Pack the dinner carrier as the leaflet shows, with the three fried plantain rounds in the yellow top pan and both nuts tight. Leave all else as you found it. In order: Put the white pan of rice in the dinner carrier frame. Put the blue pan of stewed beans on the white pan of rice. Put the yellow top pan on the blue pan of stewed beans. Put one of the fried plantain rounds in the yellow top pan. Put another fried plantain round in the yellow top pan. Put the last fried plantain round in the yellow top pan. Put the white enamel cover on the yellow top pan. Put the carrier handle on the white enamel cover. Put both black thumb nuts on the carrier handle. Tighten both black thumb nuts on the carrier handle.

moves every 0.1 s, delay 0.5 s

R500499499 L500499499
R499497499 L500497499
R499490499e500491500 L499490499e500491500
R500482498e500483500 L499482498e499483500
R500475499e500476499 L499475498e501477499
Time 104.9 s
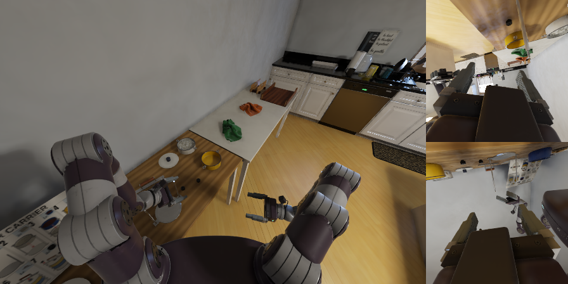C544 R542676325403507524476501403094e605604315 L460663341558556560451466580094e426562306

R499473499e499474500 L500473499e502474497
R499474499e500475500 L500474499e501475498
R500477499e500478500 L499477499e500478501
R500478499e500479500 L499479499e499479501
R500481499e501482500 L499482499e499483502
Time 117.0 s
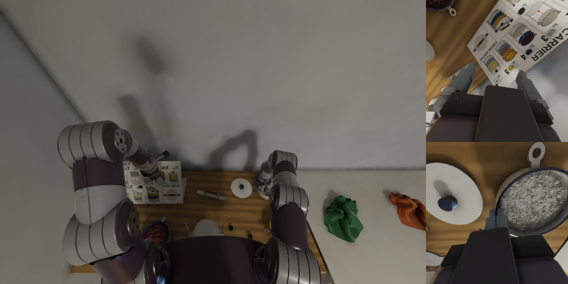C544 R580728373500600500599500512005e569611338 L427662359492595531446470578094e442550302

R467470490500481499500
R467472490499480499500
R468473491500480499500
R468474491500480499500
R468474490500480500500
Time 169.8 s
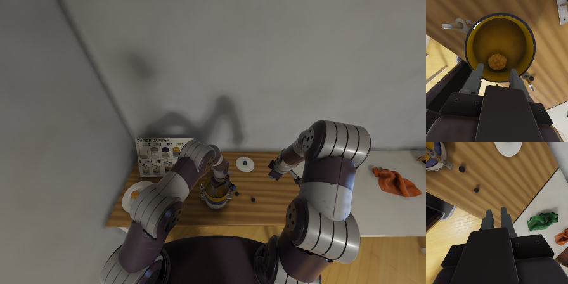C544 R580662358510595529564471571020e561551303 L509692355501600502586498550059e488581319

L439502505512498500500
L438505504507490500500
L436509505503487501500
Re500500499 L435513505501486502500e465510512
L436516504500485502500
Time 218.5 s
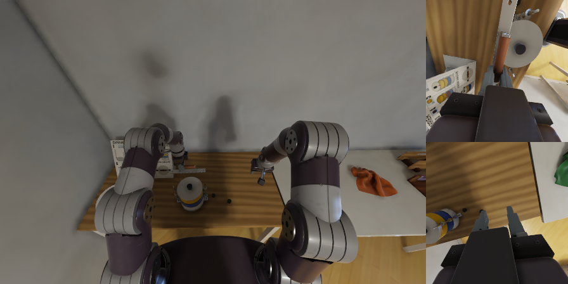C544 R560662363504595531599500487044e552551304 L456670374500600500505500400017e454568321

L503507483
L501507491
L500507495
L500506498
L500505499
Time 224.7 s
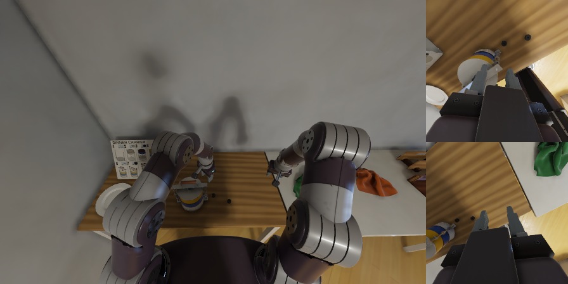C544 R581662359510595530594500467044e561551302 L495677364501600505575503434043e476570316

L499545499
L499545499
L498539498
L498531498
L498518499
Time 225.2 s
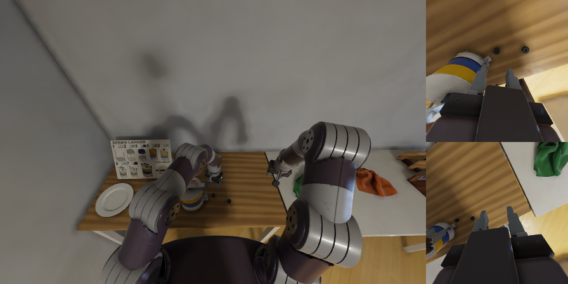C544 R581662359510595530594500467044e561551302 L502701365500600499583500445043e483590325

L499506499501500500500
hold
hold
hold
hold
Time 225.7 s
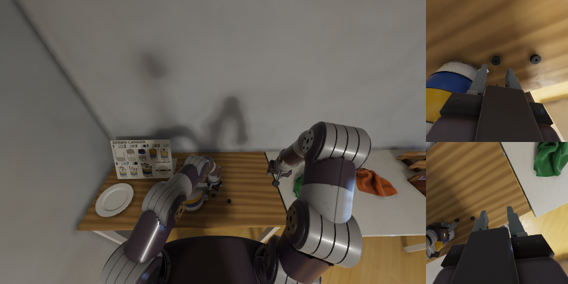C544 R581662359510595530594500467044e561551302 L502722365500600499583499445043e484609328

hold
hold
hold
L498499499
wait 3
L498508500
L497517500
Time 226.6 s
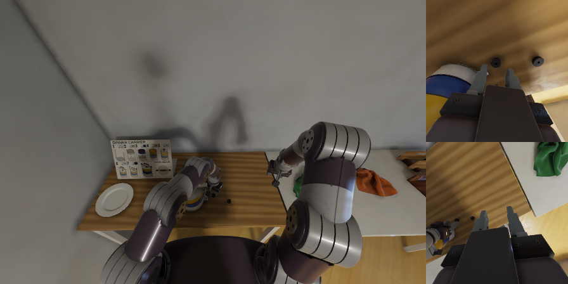C544 R581662359510595530594500467044e561551302 L502724365500600500583500445043e485610328

L497520499
L498519500501500500495
L499518499
L499515498
L499508499
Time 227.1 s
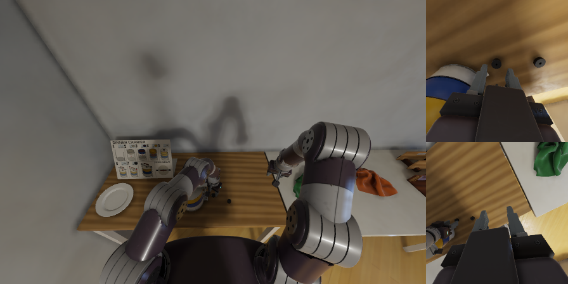C544 R581662359510595530594500467044e561551302 L501726365500600499583500445043e484611328

L499502500500500499500
hold
hold
hold
L499499499500500500462
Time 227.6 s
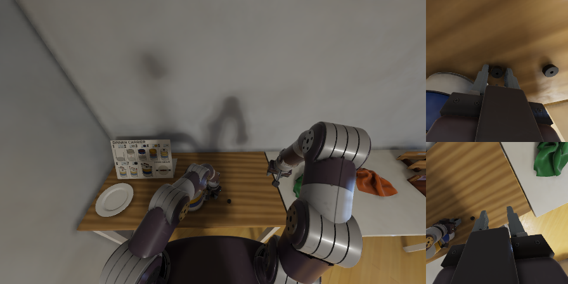C544 R581662359510595530594500467044e561551302 L501736365499600500583500445038e484621328

hold
hold
hold
hold
hold
R494497498499497500500 L499485499
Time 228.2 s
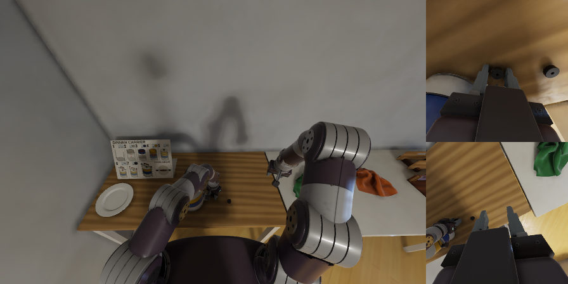C544 R581662359510595530594500467044e561551302 L501736365500600500583500445032e484622329

R488497498499493499500 L499470499
R480507498498484497500 L500459499
R474520498496475496500 L499455498
R468531498494468495500 L499453499
R465538497493464494500 L499454500
R461543496493463495500 L499454500
R459545496492463496500 L499454499
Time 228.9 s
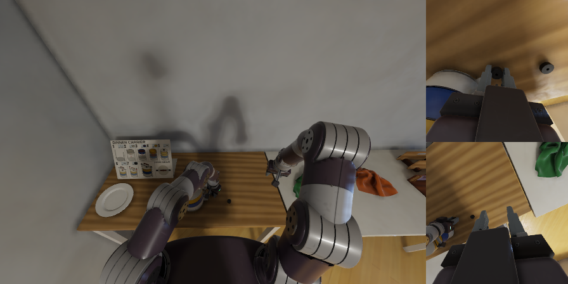C544 R579662358509595529596499471044e560551302 L501730365500600500583500445026e484616328

R458546495492463497500 L499453499
R459545495492463497500 L498453499500498500500
R462541495493462497500 L495454498501488500500
R466537496494462498500 L490457497502477499500
R469534497495462499500 L487466496503468498500
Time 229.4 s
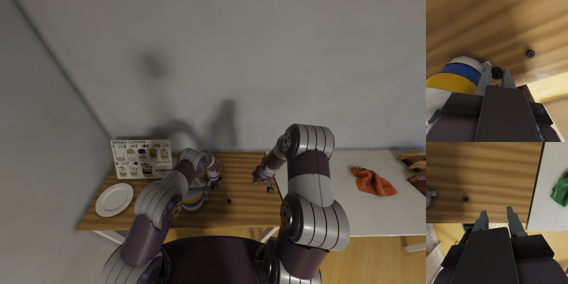C544 R562679358504597522595490529044e555561314 L501706365500600500583500445026e483594326

R471532497496462499500 L485476496504463497500
R474531497497462499500 L484483496504461496500
R477531498497464499500 L482486496504461495500
R483529498498474500500 L481489495505461494500
R489525498499485500500 L480490495505461494500
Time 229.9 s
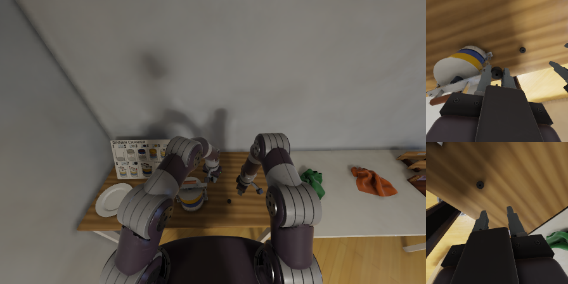C544 R542703356500600508553493584044e543580327 L499683365501600503592500460026e479575319

R495515499 L480491495504462493500
R498505499500498500500 L480492495504462492500
R500499499 L477494494504462492500
L474494493503462493500
L471494492500461493500
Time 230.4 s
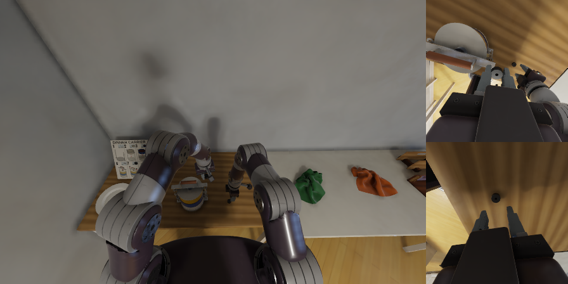C544 R530720355500600500493500600044e534597333 L490674363505599513595491529026e472565312

L470494491497462494500
L471496491494462494500
L474497491493462495500
L477496491492462496500
L479496492492462496500
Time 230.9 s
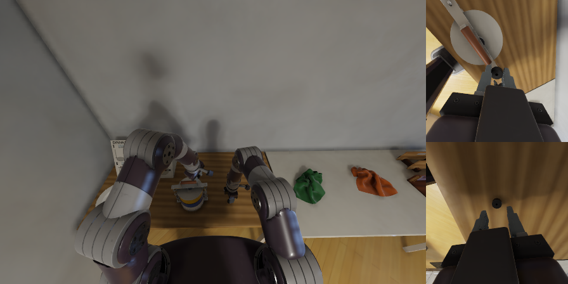C544 R529724355500600500487500599044e533601333 L478670361507597524551476583026e464559306

L480496492493461497500
L480497492493461498500
L480497492494462498500
L479497492494462498500
L478498491494462499500
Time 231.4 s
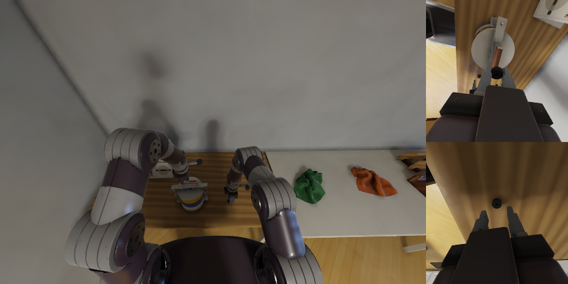C544 R529724355500600500487500599044e533601333 L464668356503598518481483597026e458556304

L477501491495463500500
L479506492496471500500
L483511493498481500500
L491508496499491501500
hold
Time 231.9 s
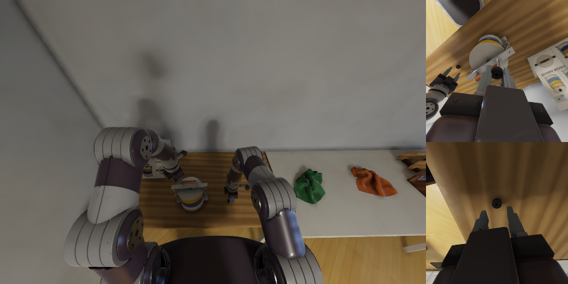C544 R529724355500600500487500599044e533601333 L452667353501600506420497560026e453555305

L501499499
hold
hold
hold
hold
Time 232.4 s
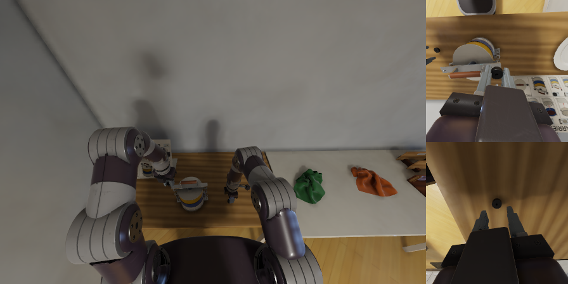C544 R529724355500600500487500599044e533600333 L443670349500600500402500519026e448557307

hold
hold
R501499500 L502499499
hold
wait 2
R499509498
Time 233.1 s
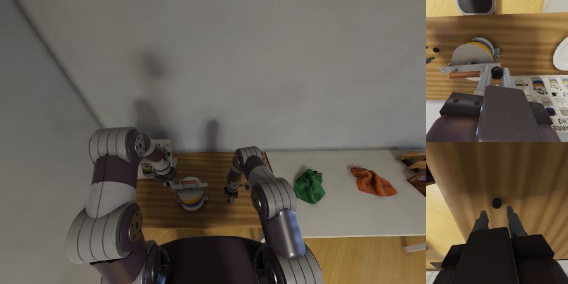C544 R529724355500600500487500599044e533601333 L443670349500600500402500519026e448558308

R499518498500500500497
R499521499
R499519499
R500517499
R500514499
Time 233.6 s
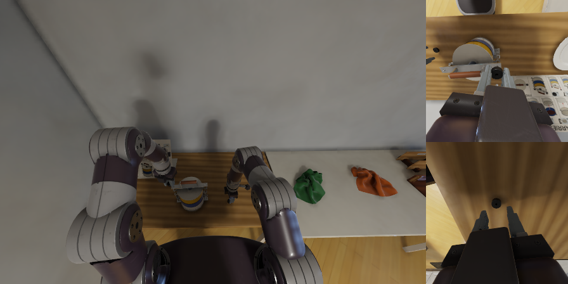C544 R529724356500600500487500599044e533601334 L443670349500600500402500519026e448558308

R500508499
R500502499501500501497
hold
hold
hold
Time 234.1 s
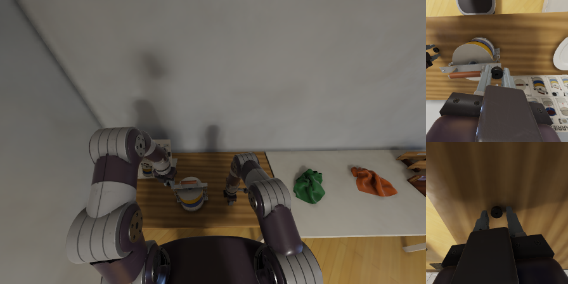C544 R528735355501600499487501599041e532611335 L443670349500600500402500519026e448558307

R500499499500500500462
hold
hold
hold
hold
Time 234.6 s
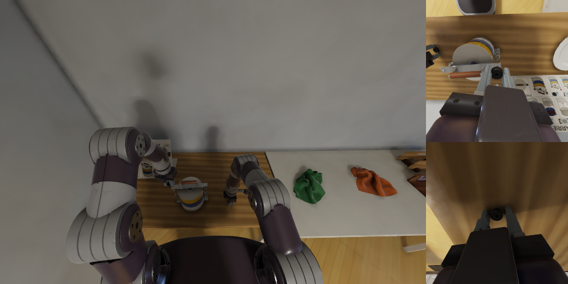C544 R528737355500600500487500599038e532613335 L443670349500600500402500519026e448558308

hold
R498487499500498500500 L500493499
R493473499500493500500 L500490499
R485460498500483500500 L500498498
R479453497499473500500 L500511498
R475452497499467500500 L500523499
R474455497499464500500 L500530499
R475457498499463500500 L501528499
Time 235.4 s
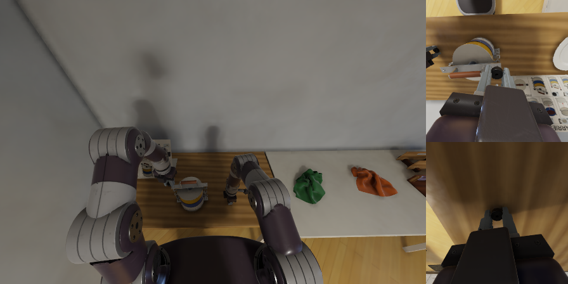C544 R528735355500600500486500599025e532611334 L443669349500600500402500519026e448557307

R476457498499462501500 L501520499
R477457497499463501500 L501510498
R476457496499463501500
R475458497499463501500
R474459498499463501500
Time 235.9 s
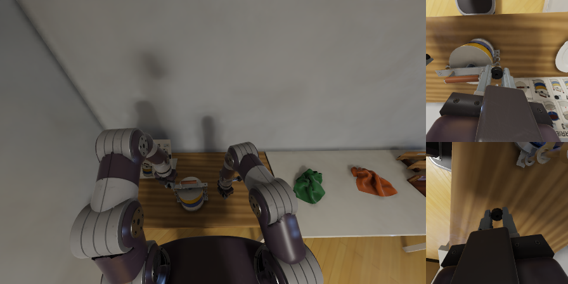C544 R517712355500600501441500581025e525590329 L443677349500600499402500519026e448562312

R473463497499465500500
R473468497500470500500
R476483498500479501500
R482499498499487501500
R490513498
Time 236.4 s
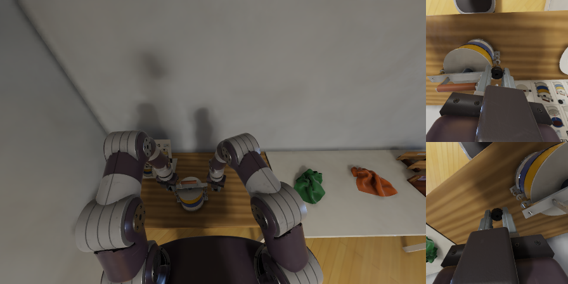C544 R503689354500600500403500525025e520573319 L443683349500600500402500519026e447565314

R496519499500498500500
R500513499
R501503499 L501499499
hold
hold
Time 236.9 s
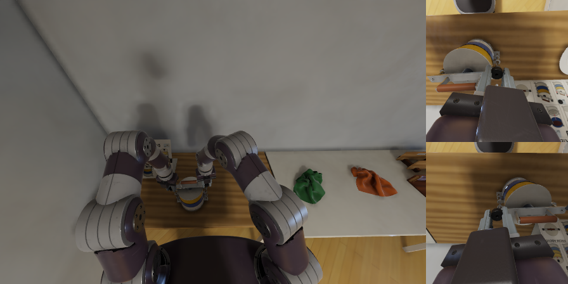C544 R491678353500600500402500478025e515568314 L443683349500600500402500519026e447565315

hold
hold
hold
hold
hold
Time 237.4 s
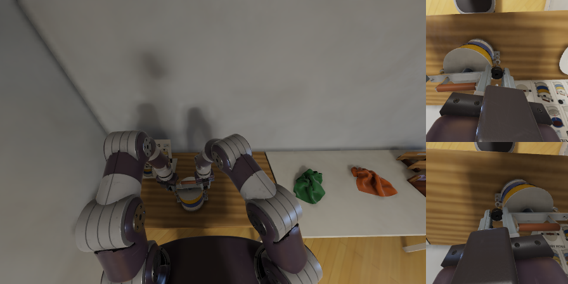C544 R489683352500600500403500476025e513572315 L443683349500600500402500519026e447565314

R500500504 L501500504
R500501510 L501501510
R499502514 L500502514
R499503515501500501500 L500502514
R500503511 L500503511
R500504506 L501503506
R500503502 L501503501
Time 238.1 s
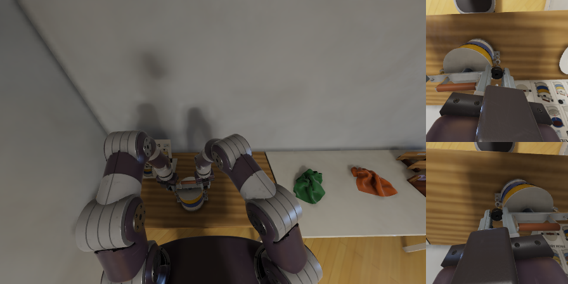C544 R489683353500600500403500476025e513572316 L443683350500600500402500519026e447566315

R501503499 L501503499
R501504499 L501504499
R501504499 L501504499
R501506499 L501505499
R501505499 L500504499
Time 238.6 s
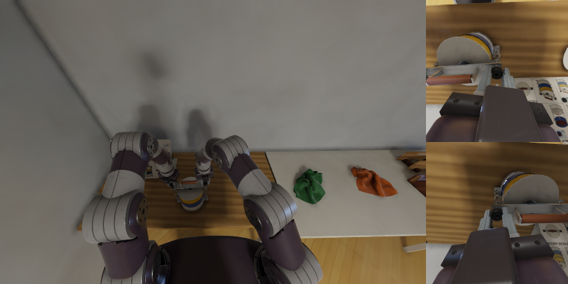C544 R489685360500600500403500476025e513576319 L443685356500600499402500519026e447569318

hold
hold
R501502499500512500500 L501501499500512499500
R501501498500526500500 L501500499500526499500
R501500498500541500500 L501500499500541499500
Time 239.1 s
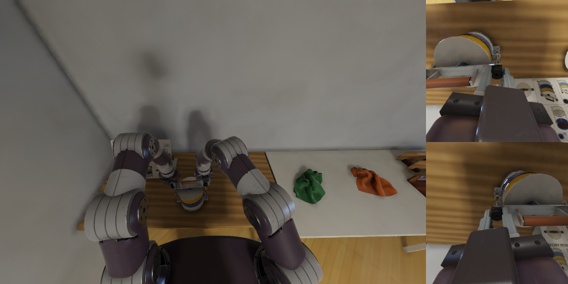C544 R489687360500600500403500476025e512578320 L443687357500600500402500519026e447571319

R501500498500553499500 L501500498500553499500
R501500498500558499500 L501500498500558499500
R501500498500559499500 L501500498500559498500
R501500498500559499500 L501500498499559498500
R501500498500559499500 L501500498499559499500
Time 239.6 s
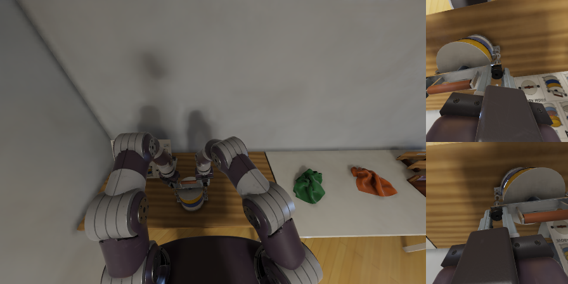C544 R489687360500600500400500494025e512578320 L443687357500600500407500536026e447571320

R501500498500559499500 L501500498499559499500
R501500498500559499500 L501500498499559499500
R501500498499559499500 L500500498499559499500
R501500498499559499500 L500500498499559499500
R501500498499559499500 L500500498499559499500
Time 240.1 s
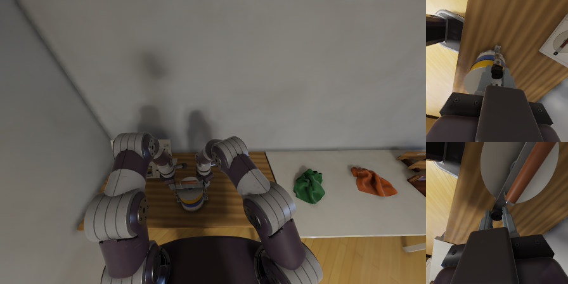C544 R489687360499600500444499583025e513578320 L443687357500600501484499599026e447571319

R501500498499559499500 L500500498500558499500
R501500498499559499500 L500500499500558499500
R501500498499558499500 L500500499500559499500
R501500498500558499500 L500500499500559499500
R501500499500559499500 L500500499500559499500
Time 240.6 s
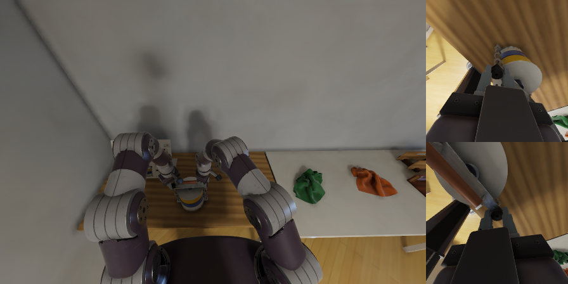C544 R489687360499600501549500587025e513578320 L443687357500600500581500559026e447571319

R501500499499559499500 L500500499500559499500
R501500499499559498500 L500500499500558499500
R501500499499559498500 L500500499500558499500
R501500499500558499500 L500500499500559499500
R501500499500559499500 L501500499500559499500
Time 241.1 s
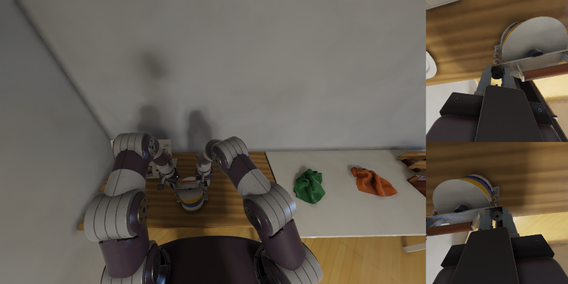C544 R489688360499600501600501497025e513578320 L443687357500600500590500455026e447571320

R501500499499559498500 L501500499500559500500
R501500499499559498500 L501500499500559500500
R501500499500557499500 L501500499500557499500
R501500499500546499500 L501500499500546499500
R501500499500534499500 L501500499500534500500
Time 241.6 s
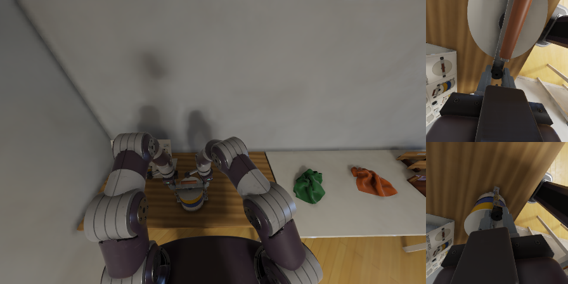C544 R488688360499600501543501410025e513578320 L443688357500600501501501400026e447571320

R501500498500518499500 L501500499500519500500
R501500498500506500500
hold
hold
R501500498500500499510 L501500499500500500510
